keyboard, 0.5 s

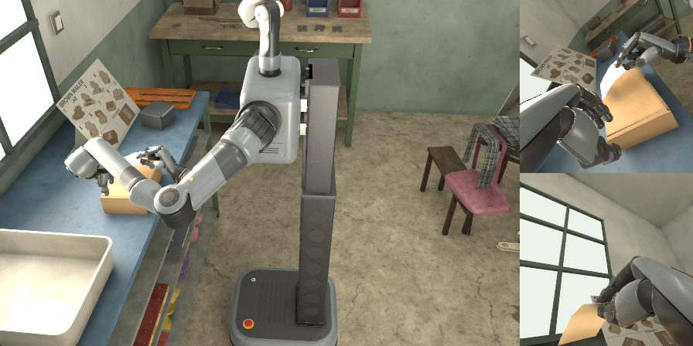R -454 997 1397, -100 7 7, -2 -85 53, 0, tips 16 40 123, 24 51 125, 6 44 69, -13 41 60. L -526 982 1222, -1 100 9, 11 10 -99, 35, tips 17 -21 124, 26 -72 125, 6 -72 125, -15 -73 121. Base. Camera 1981, -1 61 79, 100 2 0

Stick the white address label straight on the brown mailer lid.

R> f4 l1 L> f1 w11 k1 e1 x1
